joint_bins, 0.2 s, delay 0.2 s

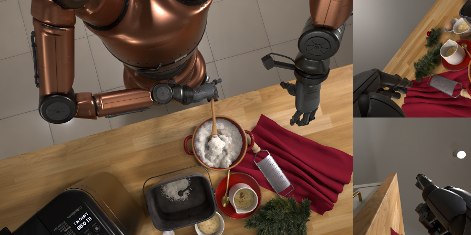R joints 46 108 39 110 -38 -11 -125, 347 146 911, 47 52 -71, -24 86 46, 0, tips 46 84 65, 19 39 47, 4 37 44, -10 35 40. L joints -26 10 -43 132 28 0 -49, 427 267 1189, 0 0 -100, -100 0 0, 81, tips 13 10 103, 18 -89 104, 3 -89 105, -11 -90 102. Torso joints 308. Camera 420 -19 1866, -5 1 -100, 26 96 0

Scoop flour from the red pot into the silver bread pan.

128 128 128 128 128 128 128 0 128 128 128 128 128 128 128 128 128 128 128 128 128 128 128 128 128 128 128 255 128 128 128 128 128 128 128 128 128 128 128 128 128
